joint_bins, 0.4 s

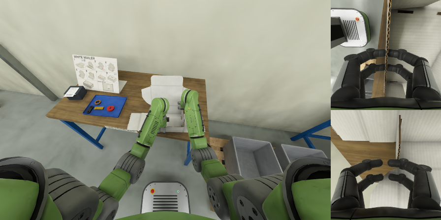R joints -9 10 28 80 135 110 63, 640 -156 88, 47 -10 -87, 5 99 -9, 9, tips 18 -13 131, 18 11 129, -18 13 130, -18 -13 130. L joints -23 -5 51 66 123 145 -35, 474 24 46, 0 -1 -100, 100 -1 0, 0, tips 19 8 129, 18 -7 129, -18 -7 130, -18 8 129. Torso joints 769. Base. Head 0 52. Camera 105 0 729, 62 0 -79, 0 -100 0

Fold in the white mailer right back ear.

127 118 130 137 127 129 128 23 128 128 128 128 129 129 128 128 128 128 128 128 128 128 128 128 128 128 128 1 128 128 128 128 128 128 128 128 128 128 128 128 128 128 128 128 128 128
